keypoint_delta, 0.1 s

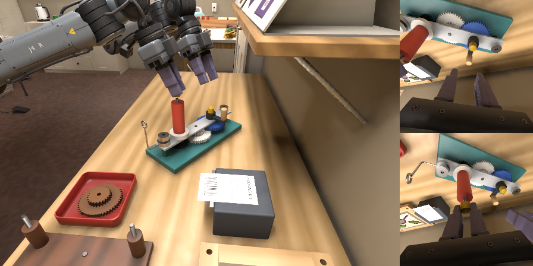R -57 208 528, 41 91 -9, 21 0 98, 19. L 25 212 629, 38 87 -33, 64 0 77, 36. Base. Camera 409, 0 54 84, 100 0 0

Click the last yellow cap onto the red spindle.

R500505500504500518496500482 L500501500500499500500499500 B500500500
